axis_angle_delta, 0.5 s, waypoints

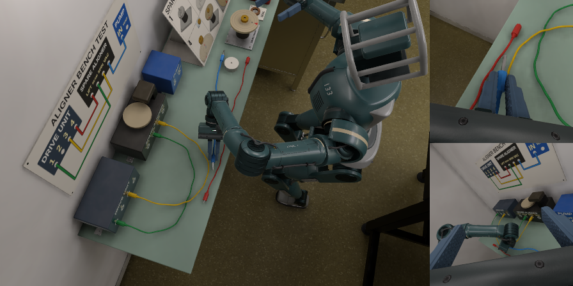R 371 -63 398, 62 77 -13, 68 -62 -39, 110. L 423 325 50, -20 72 -66, 97 26 -1, 13. Base. Camera 312 725 1229, 10 -36 -93, -95 -30 2

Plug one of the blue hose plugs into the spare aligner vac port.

right position: 0.0 0.0 0.0; rotation: -0.65 -0.70 -0.28 0.1
left position: 3.4 -2.3 2.4; rotation: 0.00 0.00 -1.00 20.6; gripper: 0.0
base: 0.0 0.0 0.0
